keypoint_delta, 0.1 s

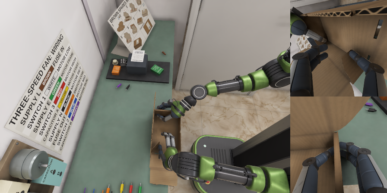R 44 820 400, -81 58 12, 12 -3 99, 3, tips 0 -13 143, 12 8 146, -12 8 146. L 56 797 238, -21 57 80, -34 72 -60, 53, tips 0 36 145, 12 -35 147, -12 -34 147. Base. Camera 1706, -3 85 53, 100 4 0

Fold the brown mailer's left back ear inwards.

R505514497497495506496495497t500520490i500483492m500481491 L482498521499500496486506494t500498501i500500500m500500500
